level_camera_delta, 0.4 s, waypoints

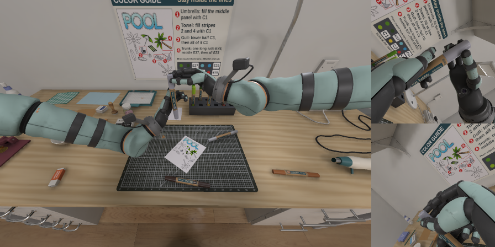R -32 143 321, -99 1 -15, -15 -1 99, 7, tips 13 29 105, 19 48 105, 5 49 105. L 8 202 311, 92 -39 -3, -3 1 -100, 0, tips 54 -80 67, 19 -58 82, 4 -59 87. Base. Head 0 23. Camera 431, 0 69 72, 100 0 0

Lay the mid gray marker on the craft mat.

R500500500500500500493t502515494i499492497m500494497 L488499509t500500500i500499501 B500500500
